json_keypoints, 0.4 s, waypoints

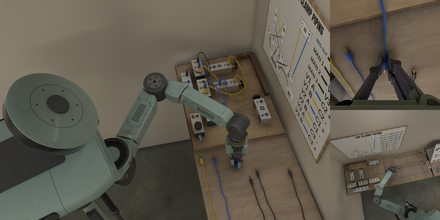R 682 -106 21, -4 -8 -100, 86 -51 0, 11. Base. Camera 244 -646 1326, 19 58 -80, 88 -45 -12
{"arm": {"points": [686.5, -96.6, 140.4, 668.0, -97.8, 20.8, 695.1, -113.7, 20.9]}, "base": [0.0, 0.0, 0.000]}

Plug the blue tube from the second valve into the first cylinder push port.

{"arm": {"points": [687.0, -95.7, 149.3, 673.5, -99.8, 29.8, 690.8, -109.9, 29.8]}, "base": [-0.1, 0.0, 0.000]}
